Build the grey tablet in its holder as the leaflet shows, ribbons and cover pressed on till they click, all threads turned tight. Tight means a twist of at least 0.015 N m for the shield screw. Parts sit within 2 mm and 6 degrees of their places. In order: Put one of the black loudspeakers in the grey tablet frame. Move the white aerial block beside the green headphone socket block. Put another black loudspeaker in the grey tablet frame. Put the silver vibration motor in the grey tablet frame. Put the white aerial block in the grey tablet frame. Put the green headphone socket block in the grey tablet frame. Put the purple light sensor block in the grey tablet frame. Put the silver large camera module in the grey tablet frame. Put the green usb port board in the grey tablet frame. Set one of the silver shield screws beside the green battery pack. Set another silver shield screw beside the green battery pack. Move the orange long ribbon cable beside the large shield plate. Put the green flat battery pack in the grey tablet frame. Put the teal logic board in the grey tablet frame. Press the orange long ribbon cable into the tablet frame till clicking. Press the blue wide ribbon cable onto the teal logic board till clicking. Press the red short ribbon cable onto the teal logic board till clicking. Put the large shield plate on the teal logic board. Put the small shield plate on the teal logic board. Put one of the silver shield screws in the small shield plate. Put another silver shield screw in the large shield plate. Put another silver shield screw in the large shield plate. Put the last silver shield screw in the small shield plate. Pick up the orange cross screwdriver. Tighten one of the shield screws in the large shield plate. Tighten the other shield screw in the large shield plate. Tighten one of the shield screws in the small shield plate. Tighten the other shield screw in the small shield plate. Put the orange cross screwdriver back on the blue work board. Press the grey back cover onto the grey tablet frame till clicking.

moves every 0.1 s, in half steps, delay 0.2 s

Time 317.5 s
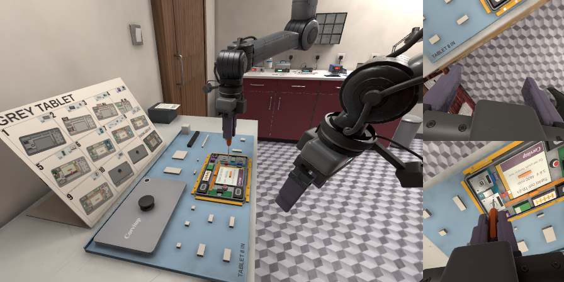C528 R510575393500600501461501408016e576503449 L537571323484596523582500557093e614470279

R500500502500438498500
hold
R502500498500498500500
hold
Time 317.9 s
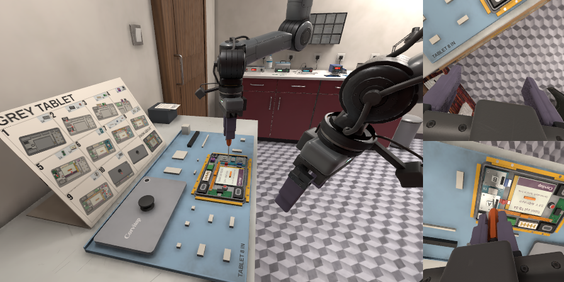C528 R510575393500600500519500402016e571504450 L537571323484596523582500557093e614470279

hold
R502504500500512500500
R502508500500524500500
R500508500500534500500
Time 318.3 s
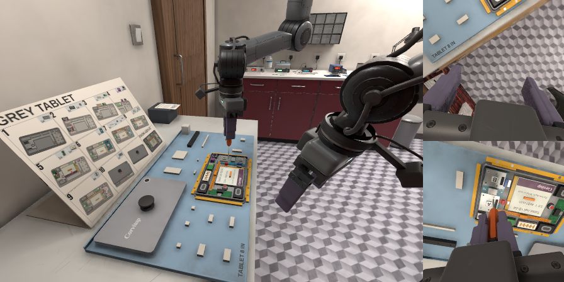C528 R510575393500600500518500402016e570504450 L537571323484596523582500557093e614470279

R500506500500546500500
R500504498500568500500
R502502500500586500500
R502502500498594500500
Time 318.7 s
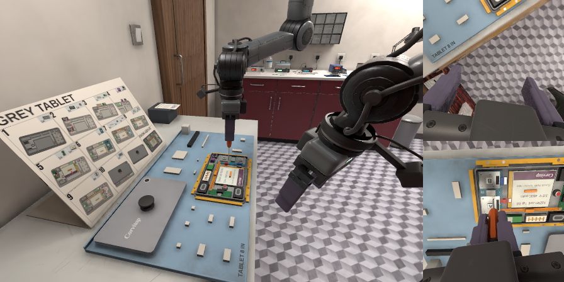C528 R510577393500600501487501401016e572503451 L537571323484596523582500557093e614470279

R500504500498594500500
R500504498500594500500
R500502498500596500500
R500502498500596500500
